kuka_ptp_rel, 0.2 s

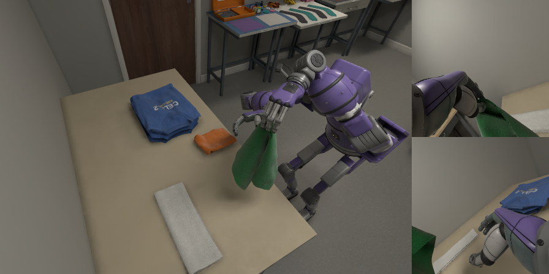R joints 98 41 -44 138 18 -97 131, 575 -102 983, 71 59 -39, 65 -76 5, 56, tips 15 11 124, 21 82 125, 4 82 125, -12 83 122. L joints 162 8 -72 62 42 -102 58, 659 72 1223, 46 20 -86, -79 -35 -51, 0, tips 16 -42 123, 21 -57 125, 4 -56 124, -12 -54 122. Torso joints 221. Base. Camera 1061 418 1697, -34 -60 -73, -88 48 2

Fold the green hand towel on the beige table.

R: PTP_REL {A1 -4.90, A2 -5.23, A3 5.82, A4 -0.09, A5 -3.47, A6 -2.35, A7 -6.16}
R: GRIP(56.6)
L: PTP_REL {A1 0.05, A2 -0.11, A3 -0.08, A4 -0.12, A5 -0.09, A6 -0.14, A7 0.14}
